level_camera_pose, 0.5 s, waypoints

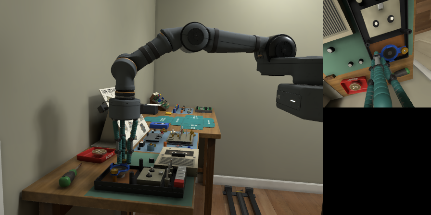R -117 287 854, -1 100 0, 30 0 -95, 20. Base. Camera 350, 0 13 99, 100 -3 0
R471572463499600500530500405020 B500500500

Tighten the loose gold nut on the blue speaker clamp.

R471572463499600500566500425035
